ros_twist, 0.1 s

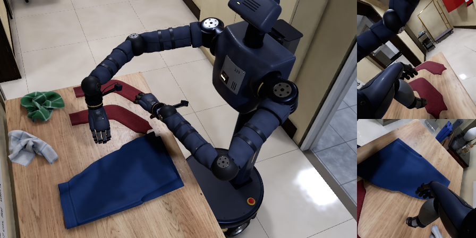R 619 -150 934, -3 -30 -95, 11 95 -31, 70, tips 15 4 124, 21 89 125, 4 89 126, -12 90 122, -27 92 108. L 401 -175 936, 3 -42 -91, -5 90 -42, 70, tips 15 -4 124, 21 -89 125, 4 -89 125, -12 -90 122, -28 -92 108. Base. Camera 892 766 2046, -39 -55 -74, -85 52 6

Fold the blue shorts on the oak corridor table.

right_twist: {linear: {x: 0.004, y: 0.000, z: -0.003}, angular: {x: 0.00, y: 0.00, z: 0.00}}
right_gripper: {position: 0.070}
right_thumb: {thumb_x: 0.000, thumb_y: 0.000, thumb_z: 0.000}
right_index: {index_x: 0.000, index_y: 0.000, index_z: 0.000}
right_middle: {middle_x: 0.000, middle_y: 0.000, middle_z: 0.000}
right_ring: {ring_x: 0.000, ring_y: 0.000, ring_z: 0.000}
right_little: {little_x: 0.000, little_y: 0.000, little_z: 0.000}
left_twist: {linear: {x: 0.000, y: 0.000, z: 0.000}, angular: {x: 0.00, y: 0.00, z: 0.00}}
left_gripper: {position: 0.069}
left_thumb: {thumb_x: 0.000, thumb_y: 0.000, thumb_z: 0.000}
left_index: {index_x: 0.000, index_y: 0.000, index_z: 0.000}
left_middle: {middle_x: 0.000, middle_y: 0.000, middle_z: 0.000}
left_ring: {ring_x: 0.000, ring_y: 0.000, ring_z: 0.000}
left_little: {little_x: 0.000, little_y: 0.000, little_z: 0.000}
cmd_vel: {linear: {x: 0.009, y: 0.000}, angular: {z: 0.00}}
